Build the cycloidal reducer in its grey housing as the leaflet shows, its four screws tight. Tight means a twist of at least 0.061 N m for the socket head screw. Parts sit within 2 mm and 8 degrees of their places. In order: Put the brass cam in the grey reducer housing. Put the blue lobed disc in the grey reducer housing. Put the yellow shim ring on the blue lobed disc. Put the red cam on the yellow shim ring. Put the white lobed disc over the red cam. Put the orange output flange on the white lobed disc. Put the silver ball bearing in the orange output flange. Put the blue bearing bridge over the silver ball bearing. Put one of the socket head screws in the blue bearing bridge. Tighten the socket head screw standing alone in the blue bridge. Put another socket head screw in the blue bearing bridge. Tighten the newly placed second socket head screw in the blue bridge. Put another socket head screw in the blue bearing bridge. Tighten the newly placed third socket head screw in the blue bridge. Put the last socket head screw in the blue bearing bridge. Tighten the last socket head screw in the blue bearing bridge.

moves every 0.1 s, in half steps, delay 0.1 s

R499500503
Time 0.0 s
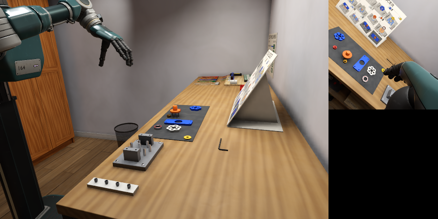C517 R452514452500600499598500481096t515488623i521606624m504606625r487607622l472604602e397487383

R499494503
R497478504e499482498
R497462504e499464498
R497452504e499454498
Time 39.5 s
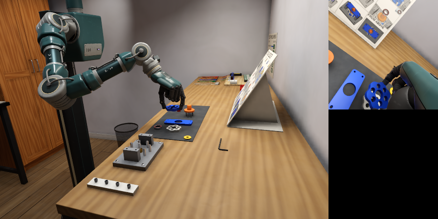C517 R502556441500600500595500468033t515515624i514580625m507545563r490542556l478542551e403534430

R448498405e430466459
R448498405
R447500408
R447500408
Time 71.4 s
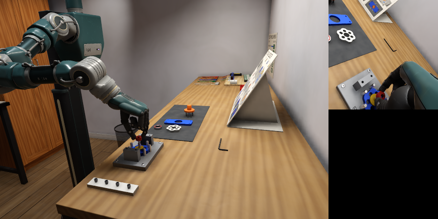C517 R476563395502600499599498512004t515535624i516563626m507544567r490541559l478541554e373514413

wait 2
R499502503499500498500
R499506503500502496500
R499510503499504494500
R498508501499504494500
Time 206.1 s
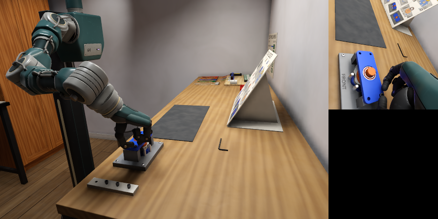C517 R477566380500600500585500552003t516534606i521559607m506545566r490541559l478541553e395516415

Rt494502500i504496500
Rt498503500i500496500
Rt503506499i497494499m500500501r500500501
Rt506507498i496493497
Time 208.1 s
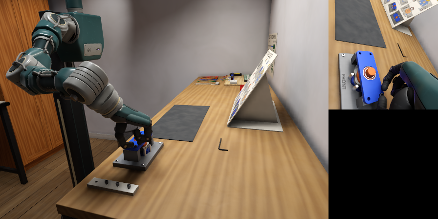C517 R477566380500600500585500552003t516534606i522559608m506545569r490541562l478540556e395516415

Rt495503500i503496499
Rt500505499i498494498
Rt505507499i496493498
Rt505507498i495493498
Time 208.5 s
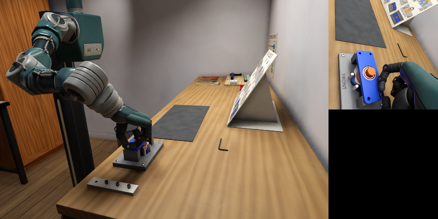C517 R477566380500600500585500552000t510538605i525552607m506545569r490541562l478540556e395516415

Rt505504499i497496499
Rt505504498
Rt506504498i498496497
Rt506504497
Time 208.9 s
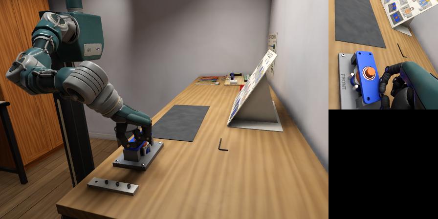C517 R477566380500600500585500552000t512538607i524552608m506545569r490541562l478540556e395516415

Rt506505497i497496497
Rt506505496
hold
Rt504506497
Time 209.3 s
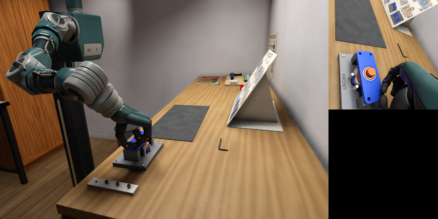C517 R477566380500600500585500552000t516536607i520554608m506545569r490541562l478540556e395516415

Rt504506497i500495497
Rt502503498i499497498
Rt502500499i499502499
Rt502497499i499505499
hold
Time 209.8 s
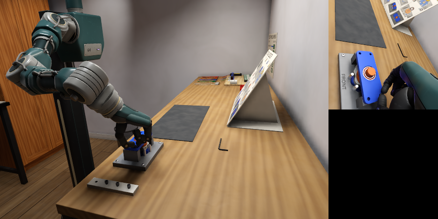C517 R477566380500600500585500552000t518536606i519554608m506545569r490541562l478540556e395516415

Rt500498500
Rt499499500i501501500
Rt498500500
Rt501500500i499500500
Rt500500501i499501500m500499502r500500502l500500502
Rt499499501i499502501m500500502l501499503
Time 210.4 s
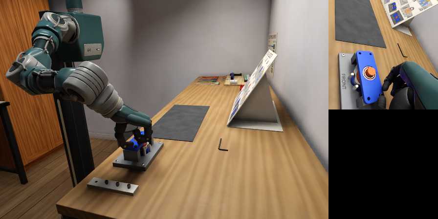C517 R477566380500600500585500552004t519533606i519559607m506545569r490541562l478540556e395516415

Rm500500502r500500502
Rt499498500i500503500m500500502r500500502l500500502
Rt499498500l500500501
R499500503m500500502r500499501
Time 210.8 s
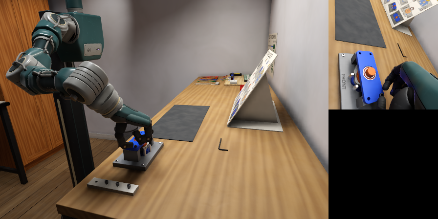C517 R477566380500600500585500552006t518532606i518562608m506544572r490541565l478539559e395516415

hold
R497500504m500499501
R497500504
hold
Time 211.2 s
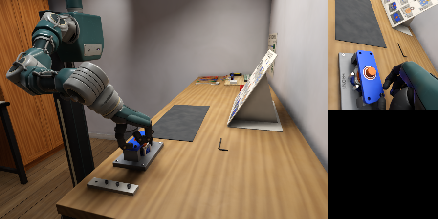C517 R477566380500600500585500552008t517531606i518563608m506544574r490540566l478539559e395516415

hold
R499500503
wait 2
R497500504
Ri499500500
hold
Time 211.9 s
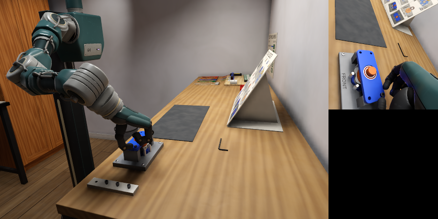C517 R477567380500600500585500552007t517531606i518563607m506543574r490540566l478539559e395516415

R499502503i499501501
hold
R499498503
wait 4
Ri499502501
Rt500502500i500499501
Rt500505500i500495500
hold
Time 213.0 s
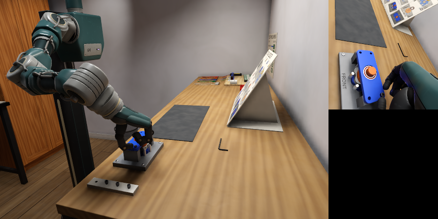C517 R477567380500600500585500552006t517532606i518562608m506543574r490540566l478539559e395516415

Ri501495500
Rt500497500i500495500
hold
Ri500495500
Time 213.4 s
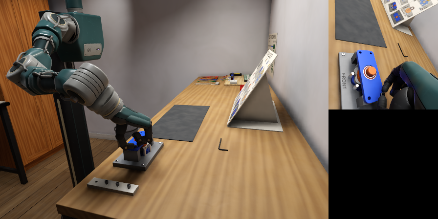C517 R477567380500600500585500552001t517533607i519556608m506543574r490540566l478539559e395516415

Rt500500499i500499500
Rt500503499i500498499m500500499r500500499
Rt501506498i501496497m500500497r500500497l501501498
Rt501506498i501495497m500500497
Rt501504498i501496498m500500497r500500497l501500497
